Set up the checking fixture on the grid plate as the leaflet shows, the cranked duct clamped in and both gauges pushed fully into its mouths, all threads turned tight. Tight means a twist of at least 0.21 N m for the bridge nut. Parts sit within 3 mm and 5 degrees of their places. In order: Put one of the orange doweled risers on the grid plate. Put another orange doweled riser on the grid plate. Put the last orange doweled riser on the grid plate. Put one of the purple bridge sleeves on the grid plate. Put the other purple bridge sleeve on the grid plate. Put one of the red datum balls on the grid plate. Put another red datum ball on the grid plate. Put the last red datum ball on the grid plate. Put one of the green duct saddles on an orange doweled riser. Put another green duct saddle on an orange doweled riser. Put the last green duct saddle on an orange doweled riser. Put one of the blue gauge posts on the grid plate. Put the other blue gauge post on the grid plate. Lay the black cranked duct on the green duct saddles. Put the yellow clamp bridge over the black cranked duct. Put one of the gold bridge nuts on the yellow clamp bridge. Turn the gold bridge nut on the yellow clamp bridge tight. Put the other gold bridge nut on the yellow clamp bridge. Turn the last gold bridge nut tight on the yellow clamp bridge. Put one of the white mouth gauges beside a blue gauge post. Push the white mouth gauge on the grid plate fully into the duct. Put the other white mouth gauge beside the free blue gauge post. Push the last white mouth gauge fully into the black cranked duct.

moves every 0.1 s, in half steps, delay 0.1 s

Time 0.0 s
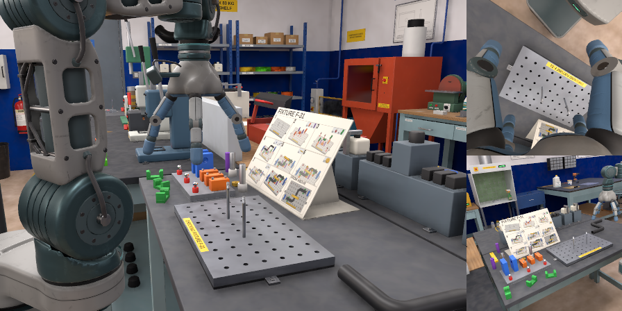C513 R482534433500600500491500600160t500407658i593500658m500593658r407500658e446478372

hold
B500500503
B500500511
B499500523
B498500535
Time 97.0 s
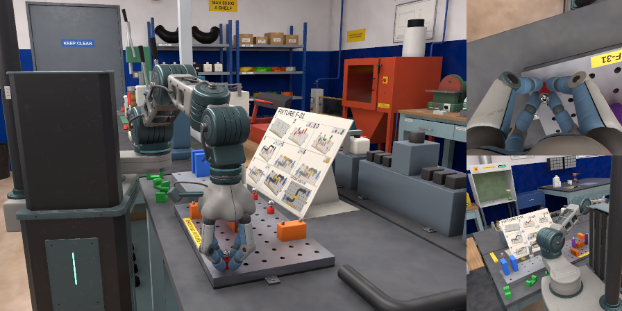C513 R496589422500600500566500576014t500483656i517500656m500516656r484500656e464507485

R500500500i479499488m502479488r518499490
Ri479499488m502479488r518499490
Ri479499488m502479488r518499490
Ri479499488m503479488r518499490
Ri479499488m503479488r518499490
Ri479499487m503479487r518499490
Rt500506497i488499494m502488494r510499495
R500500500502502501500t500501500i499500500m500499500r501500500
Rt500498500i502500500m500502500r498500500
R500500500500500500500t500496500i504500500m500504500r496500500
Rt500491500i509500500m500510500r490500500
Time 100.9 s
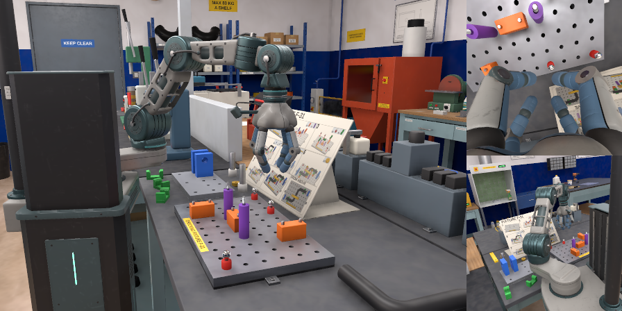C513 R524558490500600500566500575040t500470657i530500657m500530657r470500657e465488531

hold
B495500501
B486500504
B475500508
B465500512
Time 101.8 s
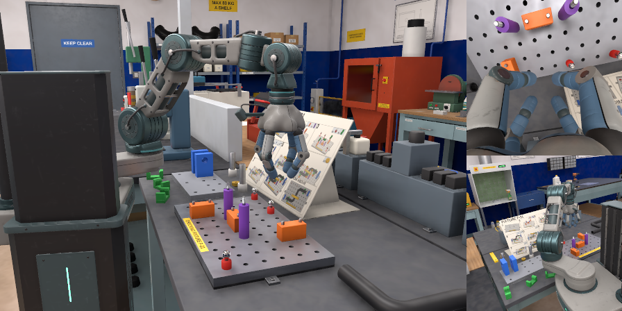C513 R528558475500600500562500578040t500470657i530500657m500530657r470500657e467488513

B435499520
B434499520
B435499519
B438499518
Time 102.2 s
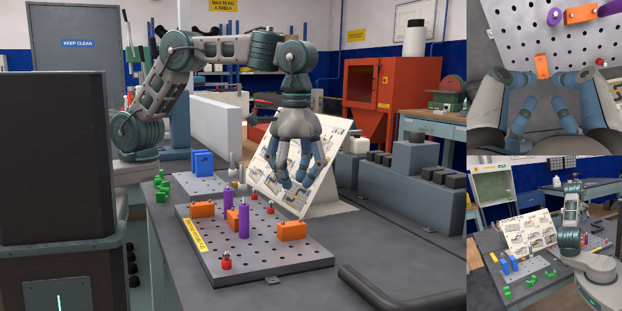C513 R533558454500600500558500582040t500470657i530500657m500530657r470500657e470488489

B443499517
B449499515
B456499513
B464499510
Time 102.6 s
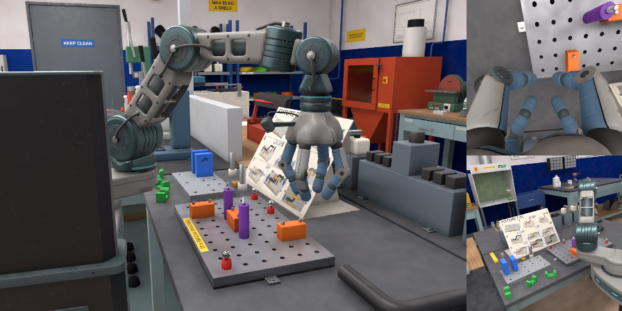C513 R540558436500600500553500585040t500470657i530500657m500530657r470500657e475488467

B474499506
B485500503
hold
hold
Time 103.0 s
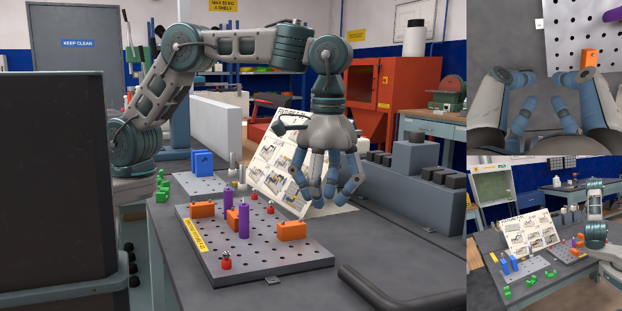C513 R543558428500600500551500586040t500470657i530500657m500530657r470500657e477488457

hold
hold
R490482510500504500500t500498500i503500500m500502500r498500500
R479464525500510500500t500491500i509500500m500509500r491500500
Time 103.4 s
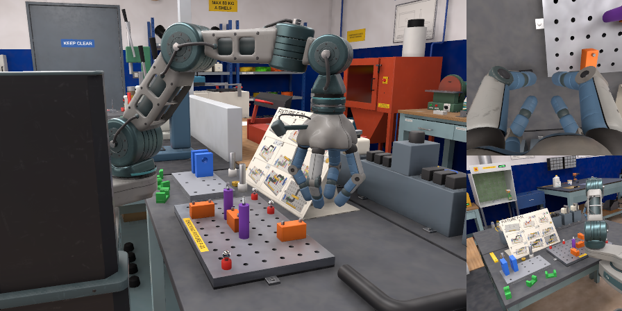C513 R543558428500600500551500586040t500470657i530500657m500530657r470500657e477488457

R459468550500518500500
R438488571500526500500t500494500
R420504591500534500500
R412514599500540500500
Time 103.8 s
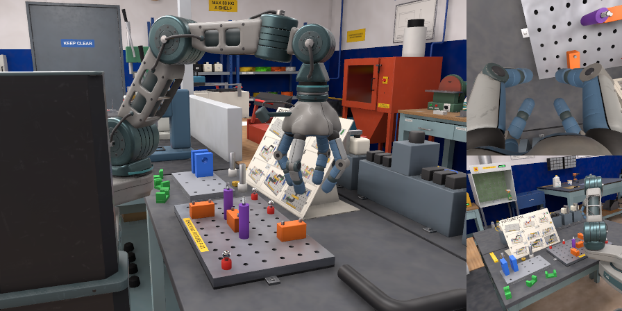C513 R535553437500600500562500579056t500462658i538500657m500538658r462500657e468483464

R410518600499546501500
R412520602500550503500
R410520603501552501500
R410520603501556501500
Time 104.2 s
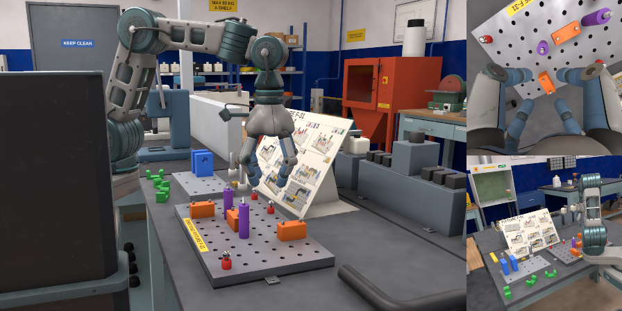C513 R516557458500600500584500555058t500462658i539500657m500539657r461500657e448477478

R410520603500558503500
R412520602500558503500
R412520602500560500500
R412520602500560500500
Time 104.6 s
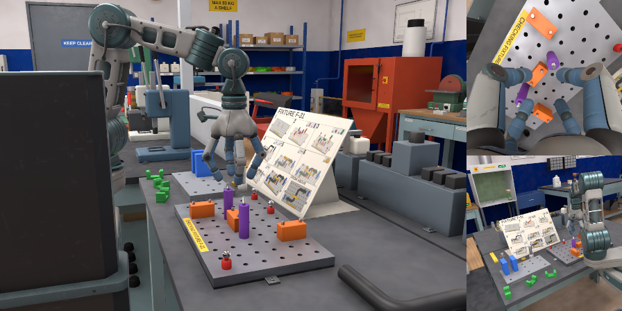C513 R497561480500600500599500517058t500462658i539500657m500539657r461500657e429474486

R410520603501560501500
R412520602501560501500
R412520602500558500500
R412520602500556500500
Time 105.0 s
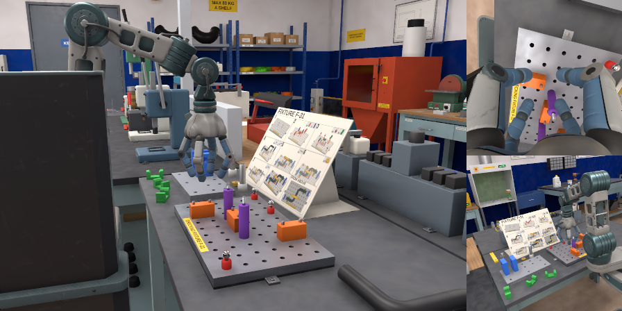C513 R478565502500600500596500473058t500462658i539500657m500539657r461500657e413473488

R413520603503552500500
R412520602503548500500
R415522599500544500500
R419526595500540500500
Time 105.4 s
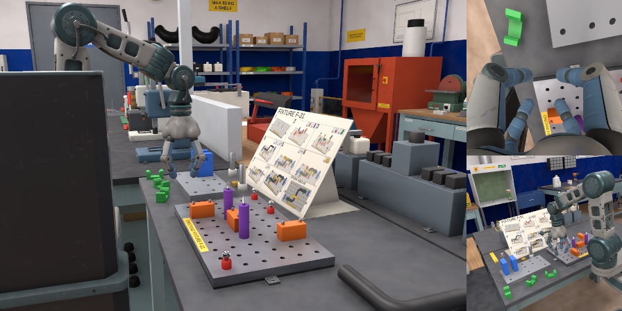C513 R459570523500600500579500439058t500462658i539500657m500539657r461500657e404473490

R434536578503532500500
R450542558503522500500
R472542534503514500500
R488538517501508501500
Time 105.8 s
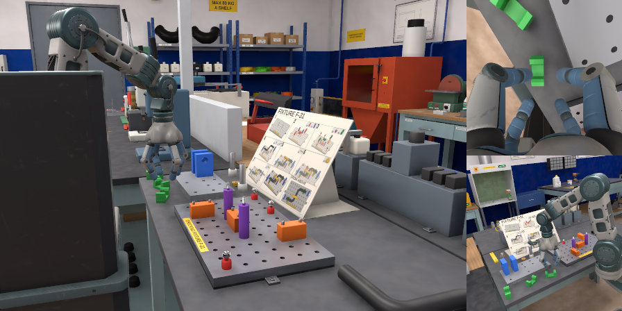C513 R445577540500600499563499422058t500462658i539500657m500539657r461500657e402475495

R497524503501504501500
hold
hold
hold
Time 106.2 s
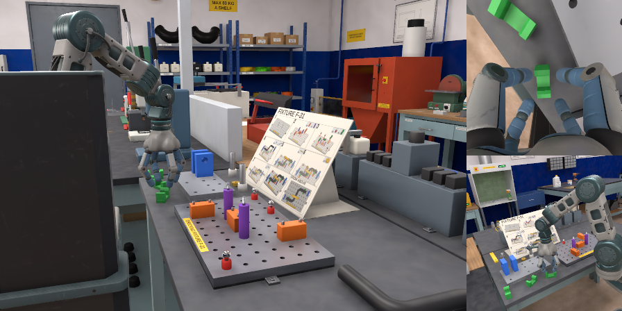C513 R443582542500600500560500420058t500462658i539500657m500539657r461500657e404476498

hold
R499512496501494499500
R496528493501488499500
R496538493501490499500
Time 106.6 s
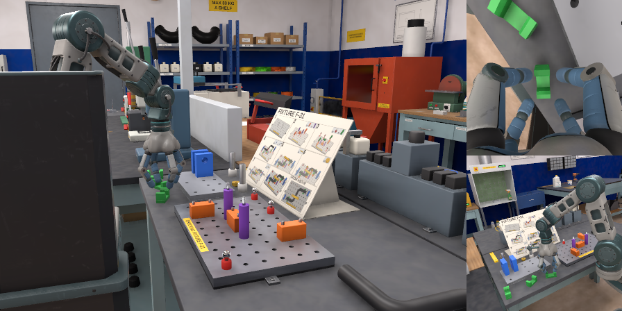C513 R443584541500600501562500422058t500462658i539500657m500539657r461500657e404476498

R499542496
R499538499500498500500
R500530500
R500516500
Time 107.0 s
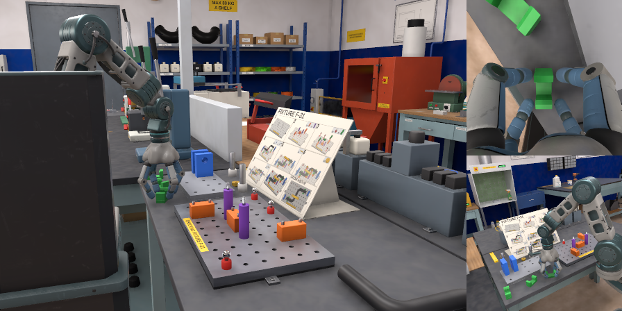C513 R442592541500600501565500424058t500462658i539500657m500539657r461500657e407477501

hold
hold
Rt500506500i494500500m500494500r506500500
Rt500512500i488500500m500488500r512500500
Rt500503500i497500500m500497500r503500500
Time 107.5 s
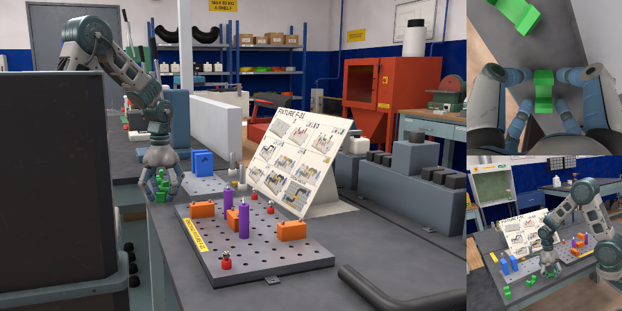C513 R442594541500600501565500424056t500463658i538500657m500538657r462500657e407478502

Rt500505498i492500497m500492497r508500497
Rt500509496i485500494m500485494r515500494
Rt500515494i477500490m500477490r523500490
Rm500480491r521500491
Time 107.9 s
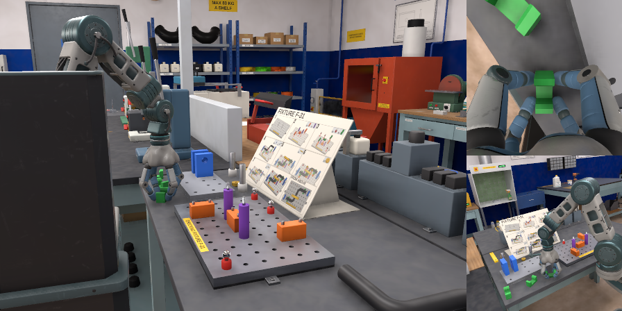C513 R442594541500600501565500424042t500470657i531500656m500530656r469500656e407478502

hold
Ri481500492m500481492r519500492
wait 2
R504474493
R515446484500496500500
R534432460500494500500
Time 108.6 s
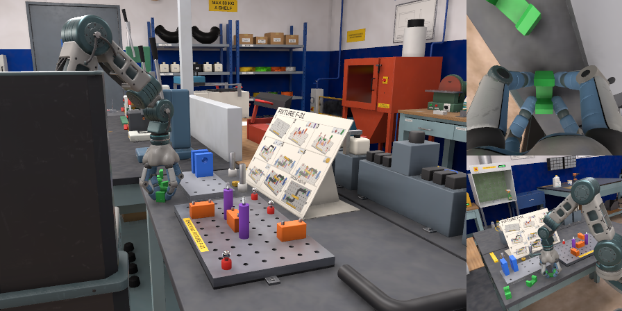C513 R443592540500600501565500424039t500471656i529500656m500529656r471500656e407477501

R552432438499490501500
R569438416499488501500
R580444401499486501500
R586450395499484501500
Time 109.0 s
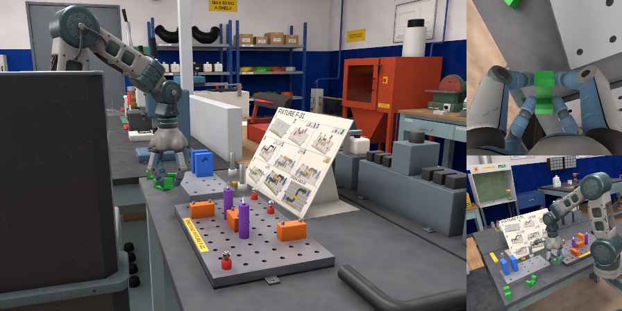C513 R453578528500600501570500429039t500471656i529500656m500529656r471500656e404474491

R587452397499482501500
R587452397499480499500
R587452394499480499500
R587456394497482500500
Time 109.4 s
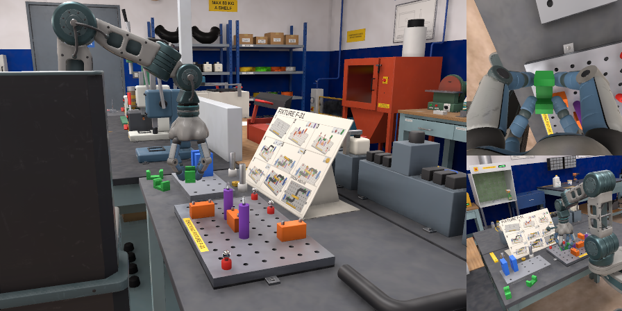C513 R471567506500600501579501438039t500471656i529500656m500529656r471500656e407473488

R586462398499484501500
R580476407499486501500
R572492413499488499500
R559514428499490499500
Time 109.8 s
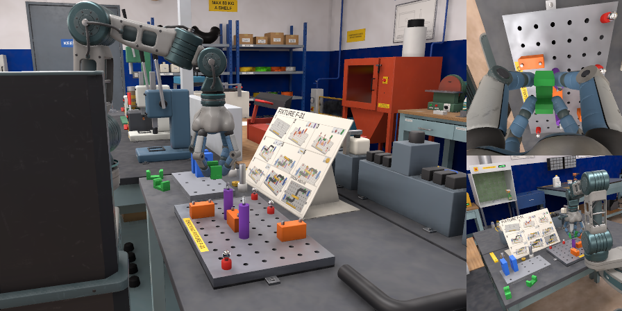C513 R488559485500600501586501448039t500471656i529500656m500529656r471500656e420473487

R544534445499492499500i481499492r519499492
R531554463499494499500i481499492r519499492
R519564477499494499500i481499492r519499492e540516490
R509560489i481499492r519499492e528516495
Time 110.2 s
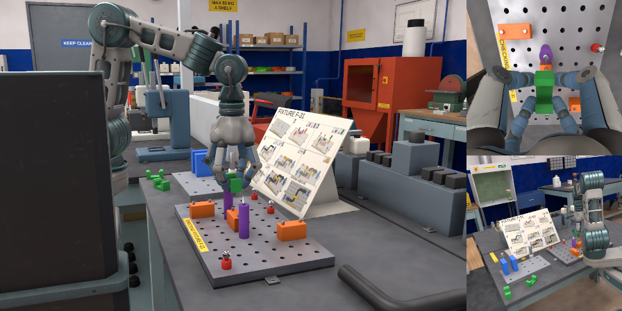C513 R499566473500600500589500454039t500471656i529500656m500529656r471500656e432474483

R503546497500498500500i481499492r519499492
R500524500i481499492r519499492
Ri481498492r519498492
Ri481498492r519498492
